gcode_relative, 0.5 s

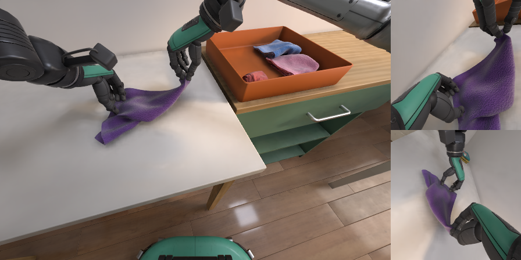R 591 26 869, 9 1 -100, 15 99 2, 0, tips 16 40 124, 16 57 125, 4 52 126, -13 48 122, -27 50 109. L 535 215 820, 2 -1 -100, -100 -2 -2, 34, tips 15 -23 124, 21 -71 126, 4 -71 125, -13 -72 122, -27 -74 109. Base. Head 0 32. Camera 245 0 1087, 59 0 -80, 0 -100 0

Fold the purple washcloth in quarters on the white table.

T2 G91 G1 X0.6 Y0.6 Z-3.6 A0.0 B0.3 C0.0 S34.1
